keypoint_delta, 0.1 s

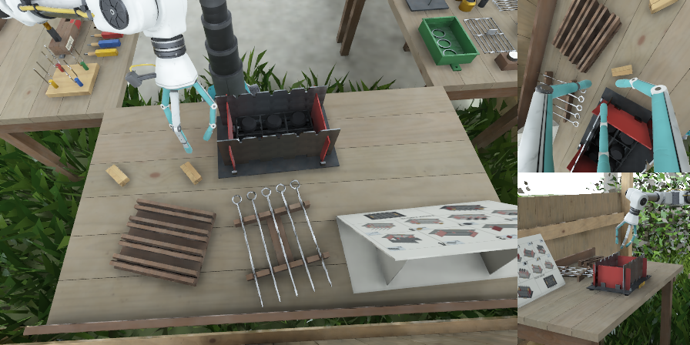R -184 526 354, -1 93 -37, 3 37 93, 55, tips 0 -34 199, 30 17 200, -29 17 200. Base. Camera 697, -4 89 45, 100 4 0

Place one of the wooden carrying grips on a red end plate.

R494515493437493509486496487t500500500i500500500m500500500 B500500500
